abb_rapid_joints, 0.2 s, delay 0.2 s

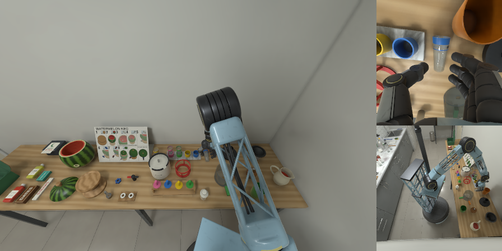R joints -45 49 -22 102 31 33 68, 657 323 75, 3 1 -100, 44 -90 0, 49, tips 0 -37 176, 30 35 178, 0 35 178, -30 36 178. Torso joints 574. Base. Head 22 41. Camera 18 235 933, 70 28 -66, 37 -93 0
MoveAbsJ [-44.7,49.4,-21.9,101.7,30.8,33.1,68.0], vmax, fine, tool0;
g_MoveTo 49.4;
Set_thumb [0.0,-37.4,176.0];
Set_index [30.3,35.5,178.2];
Set_middle [0.0,35.3,178.2];
Set_ring [-30.3,35.6,178.1];
Set_torso [573.9];
Set_base [0.0,0.0,0.0];
Set_head [21.9,41.3];

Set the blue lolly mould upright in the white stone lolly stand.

MoveAbsJ [-43.3,52.5,-20.3,101.0,32.1,30.5,67.3], vmax, fine, tool0;
g_MoveTo 49.7;
Set_thumb [0.0,-37.8,176.1];
Set_index [30.3,35.4,178.3];
Set_middle [0.0,35.2,178.3];
Set_ring [-30.3,35.5,178.2];
Set_base [0.1,0.0,0.0];
